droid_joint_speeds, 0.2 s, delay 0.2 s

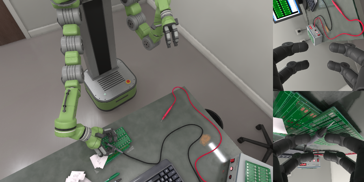R joints 27 59 4 44 80 -113 -121, 743 -345 24, 46 53 -72, -75 66 0, 21, tips 18 -19 131, 18 18 131, -18 16 130, -18 -16 130. L joints 8 20 32 126 150 147 103, 551 142 250, 84 -35 -41, -25 41 -88, 32, tips 18 24 131, 18 -24 131, -18 -24 131, -18 24 131. Torso joints 456. Camera 991 -416 865, -44 33 -84, 58 82 3

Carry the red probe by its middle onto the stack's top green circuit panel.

[0.00, 0.02, 0.04, 0.00, 0.04, -0.07, 0.08, 0.82, 0.000, 0.000, 0.000, 0.000, 0.000, 0.000, 0.000, 0.000, 0.000, 0.000, 0.000, 0.000, 0.00, 0.00, 0.00, 0.00, 0.00, 0.00, 0.00, 0.74, 0.000, 0.000, 0.000, 0.000, 0.000, 0.000, 0.000, 0.000, 0.000, 0.000, 0.000, 0.000, 0.000]
